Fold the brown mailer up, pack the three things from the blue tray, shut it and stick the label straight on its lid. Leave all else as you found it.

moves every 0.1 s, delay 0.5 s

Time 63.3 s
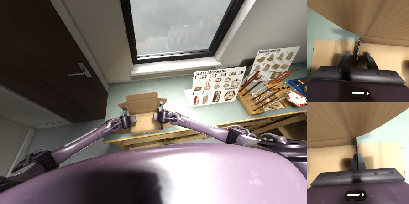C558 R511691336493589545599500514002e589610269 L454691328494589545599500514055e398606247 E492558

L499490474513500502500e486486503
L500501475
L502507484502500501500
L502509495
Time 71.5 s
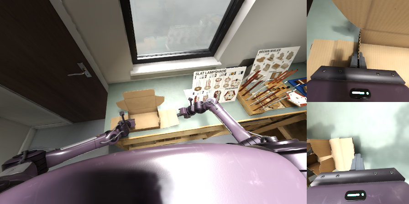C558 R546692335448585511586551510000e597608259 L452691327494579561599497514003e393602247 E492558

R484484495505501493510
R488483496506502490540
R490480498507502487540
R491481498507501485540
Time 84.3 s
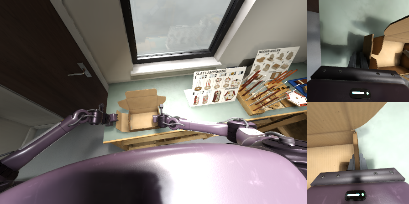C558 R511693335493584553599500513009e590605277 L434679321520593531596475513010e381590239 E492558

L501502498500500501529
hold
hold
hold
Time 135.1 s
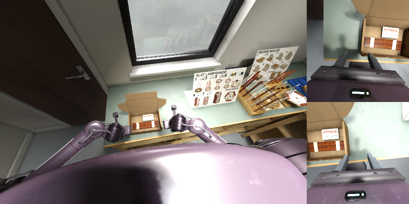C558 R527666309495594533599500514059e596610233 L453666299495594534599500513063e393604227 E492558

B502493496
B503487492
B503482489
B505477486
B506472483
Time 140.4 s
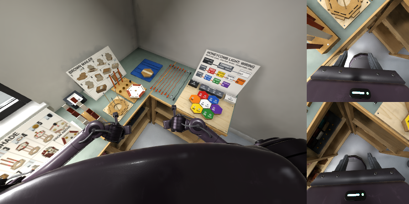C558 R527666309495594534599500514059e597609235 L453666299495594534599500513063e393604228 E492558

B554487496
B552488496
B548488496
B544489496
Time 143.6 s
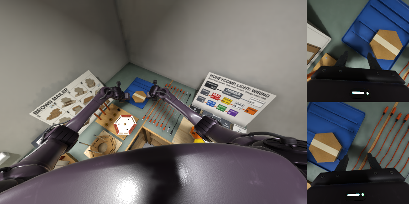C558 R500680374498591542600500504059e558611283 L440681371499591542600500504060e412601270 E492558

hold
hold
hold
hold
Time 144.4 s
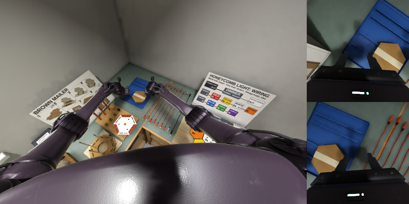C558 R497682384499590543600500502059e549606290 L439682382499590544600500503060e420597279 E492558

hold
R501507498501500500500 L502507498
R500517497501499501500 L504516496
R498520497 L505520495
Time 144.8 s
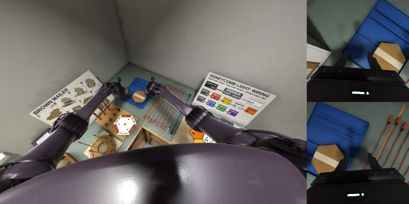C558 R497682383499590543600500502059e550606290 L439682382499590544600500503060e419597279 E492558

R496517498 L506517497
R494511498 L507510499
R493504497 L508503499
R495499498 L506500498
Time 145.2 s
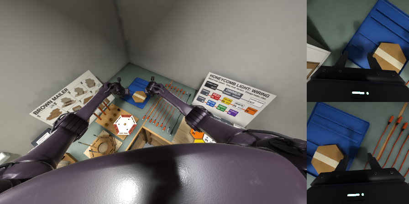C558 R497684384499590544600500502059e549606290 L439684382499590544600500503060e420598279 E492558

R497498498 L505499497500500499500
R497491498 L505491497
R497481498 L505482498
R498475497e511500501 L505475499e489496500
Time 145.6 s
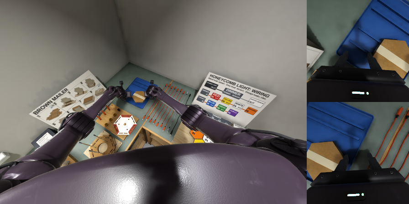C558 R495692383498590544600501503059e544604291 L441692381499590544600500503060e426598281 E492558

R498474497 L505474498e490495501
R498482498 L505481498
R497492498
hold
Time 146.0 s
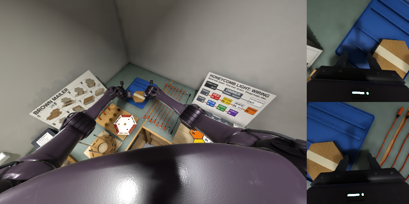C558 R494691383499590544600500503058e543604291 L441691381498590544600500503059e426598280 E492558

hold
hold
hold
R500478486 L508478487500500499500
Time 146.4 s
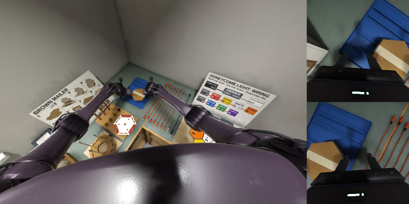C558 R495682383499590544600500503058e549605291 L441682381498590544600500503059e420598279 E492558

R504460474500498501500 L512460473
R507459464501497501500 L515458462501499499500
R510469457 L517469454
R511482452500498501500 L519481450500499499500e485511472
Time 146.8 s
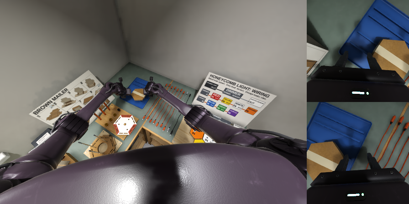C558 R495682383499590544600500503058e549605291 L441682381498590543600500503059e420598278 E492558

R512491451500498501500 L519491448500499499500e488510471
R513496450500498501500 L520495447500499499500e490510470
R513496448500498501500 L520496446500499499500e491509470
R513496447500497501500 L520496445500499499500e492507470
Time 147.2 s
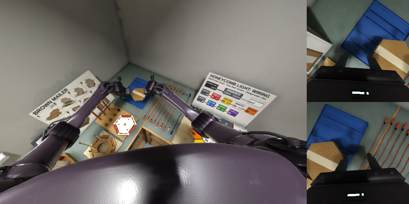C558 R497670374498590544600499504058e559611283 L444670371497590544600501505059e411601269 E492558

R513496447 L519495444500499499500e493505471
R512496447500498501500 L519495445500499499500e493503472
R512496447500498501500 L519496446500499499500e492501474
R513497448500498500500 L519497445500498499500e490496477
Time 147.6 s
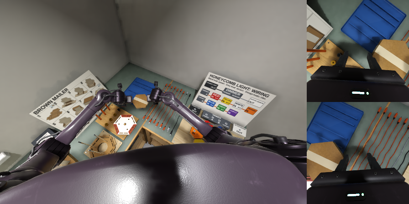C558 R503665354497590544600500506058e571617269 L450665350496590544600501507059e404606256 E492558

R511497451500497501500 L518497448e488493483
R506497469 L513497468e492494492
R500498488 L506498489500500498500e499499497
R497499497 Le502501499
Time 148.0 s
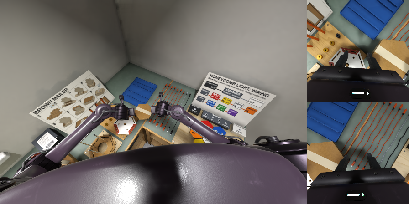C558 R509664332496590544600500509058e586615257 L457664326495590544600501510059e399608243 E492558

hold
hold
hold
hold
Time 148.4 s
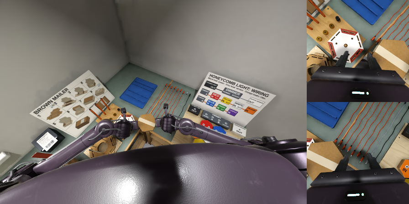C558 R515663314495589545599500512058e601606257 L462663307494590544599501512059e393605237 E492558

L503498498
hold
B498500500
B493501501
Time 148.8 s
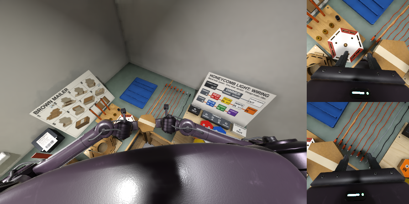C558 R515663313495590544599500512058e601606256 L462663307494590543599501512059e394605236 E492558

B484503502
B474505503
B465507504
B457508505
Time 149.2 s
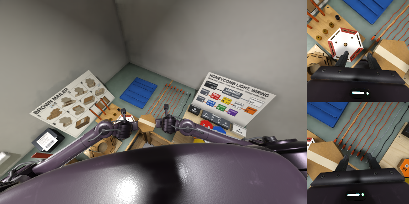C558 R515663313495590544599500512058e601606256 L462663307494590543599501512059e394605236 E492558

B450510506
B444511506
B440511507
B436511507
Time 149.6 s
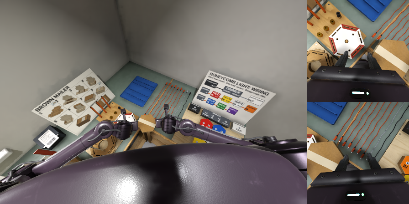C559 R515664312495590544599500512058e601605254 L462663305494590543599501512059e393604233 E492558

B434512507
B434513508
B434512508
B436512507
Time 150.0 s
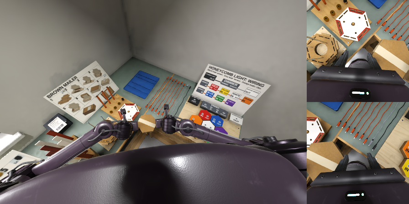C558 R515663313495590544599500512058e602605256 L462663306494590543599501512059e393605235 E492558

B440511507
B446510506
B452509506
B459508505
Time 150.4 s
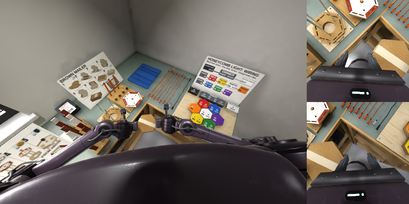C558 R515663313495590544599500512058e601605256 L462663306494590543599501512059e393605236 E492558

B466506504
B475505502
B485503501
hold
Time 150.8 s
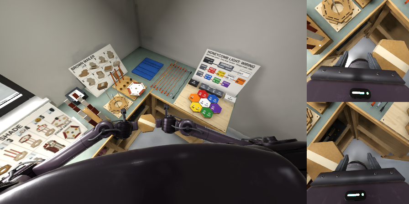C558 R515663314495589544599500512058e601606257 L462663307494590544599501512059e394605237 E492558

B499501501
B500502502
B500504503
B499505503
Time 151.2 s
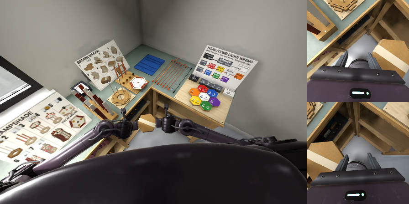C558 R515663314495589544599500512058e601606257 L462663307494590544599501512059e394605237 E492558

B498507504
B498508505
B499509506
B499509506
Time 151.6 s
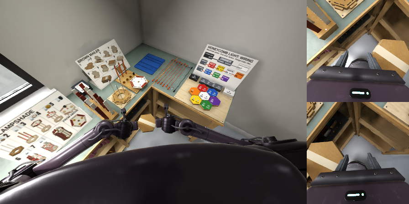C558 R515664313495590544599500512058e601606255 L462663307494590543599501512059e393605235 E492558

B498510506
B498510506
L503498498 B498510507
B499509506
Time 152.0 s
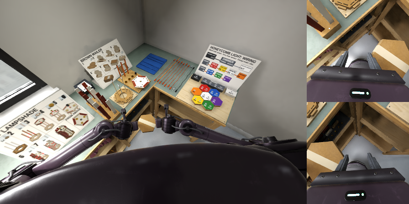C558 R515663313495590544599500512058e601605256 L462663307494590543599501512059e393605236 E492558

B499509506
B499508505
B499507504
B499505503
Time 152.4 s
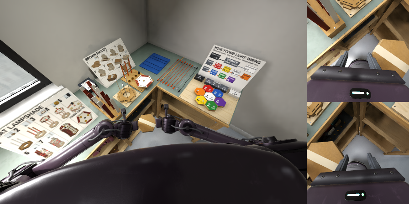C558 R515663313495590544599500512058e601606256 L462663307494590543599501512059e394605236 E492558

B499504503
hold
hold
B500501501
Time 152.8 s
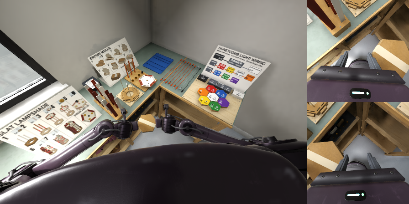C558 R515663313495590544599500512058e601606256 L463663307494590543599501512059e394605236 E492558

B499502502
B499504502
B499506503
B499507504
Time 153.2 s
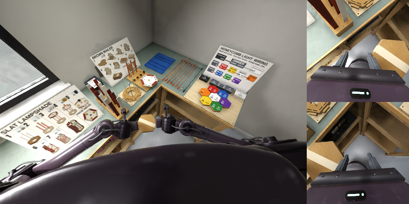C558 R515663313495590544599500512058e601606256 L463663307494590543599501512059e394605236 E492558

B499508505
B499509506
B498510506
B498510506
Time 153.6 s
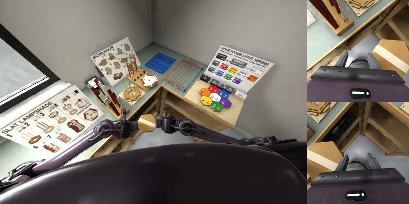C558 R515663313495590544599500512058e601606256 L462663307494590543599501512059e393605236 E492558

B498510507
B498509507
B498509506
B499509505
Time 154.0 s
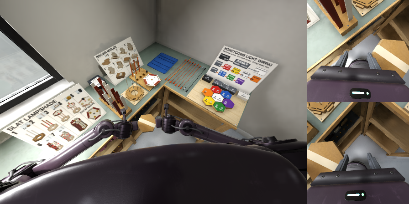C558 R515663313495590544599500512058e601606256 L462663307494590543599501512059e394605236 E492558

B499508505
B499506504
B499505503
B499504503
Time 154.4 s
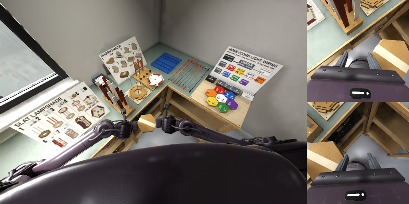C558 R515663313495590544599500512058e601606256 L463663307494590543599501512059e394605236 E492558

hold
hold
B500501500
B500503502
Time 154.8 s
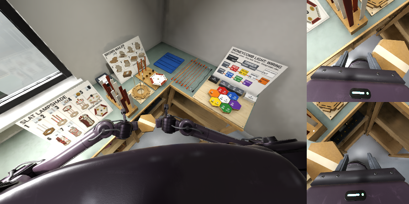C558 R515663313495590544599500512058e602606256 L463663307494590543599501512059e394605236 E492558

B500505503
B499506504
B499507504
B499508505
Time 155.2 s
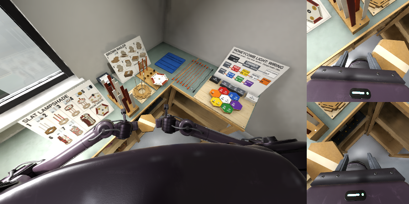C558 R515663313495590544599500512058e602606256 L463663307494590543599501512059e394605236 E492558

B498509506
B498509506
B498510506
B498510506
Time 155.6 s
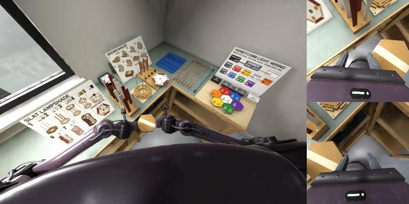C558 R515663313495590544599500512058e601606256 L462663307494590543599501512059e393605236 E492558

B498510506
B499509506
B499508506
B499507505
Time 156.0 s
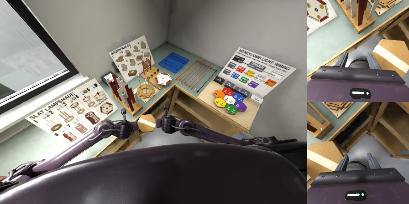C558 R515663313495590544599500512058e601606256 L462663307494590543599501512059e394605236 E492558

B499507504
B499505503
B499504502
B500502502
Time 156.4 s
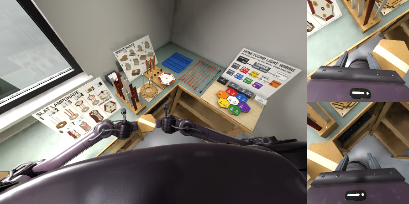C558 R515663313495590544599500512058e601606256 L463663307494590543599501512059e394605236 E492558

hold
B500501501
B499503501
B499504502
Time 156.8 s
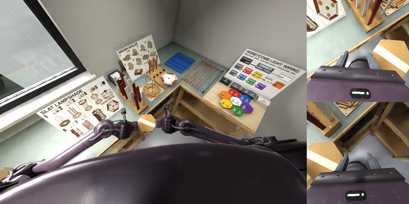C558 R515663313495590544599500512058e601606256 L463663307494590543599501512059e394605236 E492558

B499506504
B499507505
B498508505
B498509506
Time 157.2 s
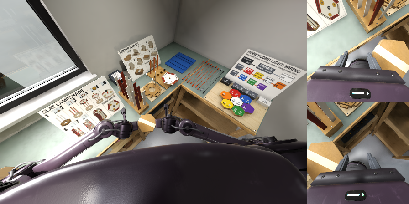C558 R515663313495590544599500512058e601606256 L462663307494590543599501512059e394605236 E492558

B499510506
B499510506
B498510506
B498510506
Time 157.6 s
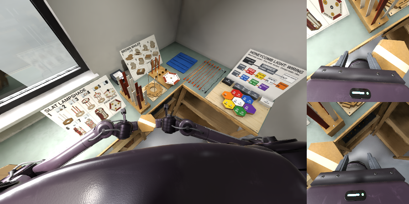C558 R515663313495590544599500512058e601606256 L462663307494590543599501512059e393605236 E492558

B498509506
B499508506
B499507505
B499506504
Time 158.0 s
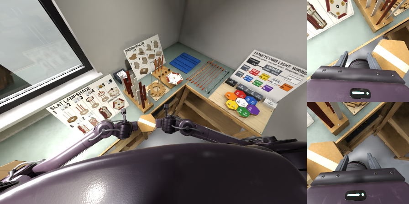C558 R515663313495590544599500512058e601606256 L462663307494590543599501512059e394605236 E492558

B499505503
B499504502
hold
B500501501
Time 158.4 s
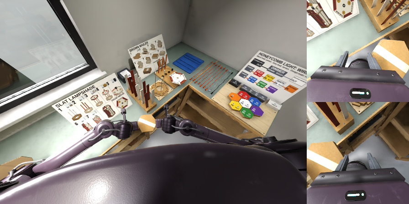C558 R515663313495590544599500512058e601606256 L463663307494590543599501512059e394605236 E492558

B500501501
B500503502
B499504503
B499506504
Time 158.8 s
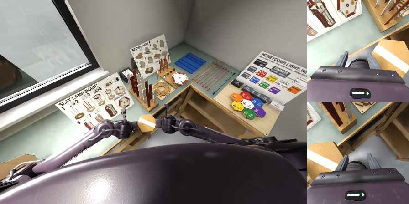C558 R515663313495590544599500512058e601606256 L463663307494590543599501512059e394605236 E492558

B499507505
B499509505
B498509505
B498509506
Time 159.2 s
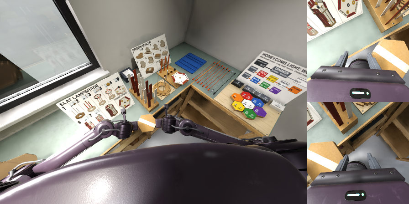C558 R515663313495590544599500512058e601606256 L462663307494590543599501512059e393605236 E492558

B498510507
B499510507
B499510506
B498509505
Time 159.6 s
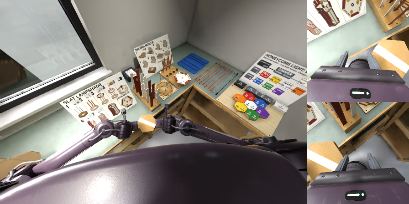C558 R515663313495590544599500512058e601606256 L462663307494590543599501512059e394605236 E492558

B498508505
B499507505
B499506504
B499505503
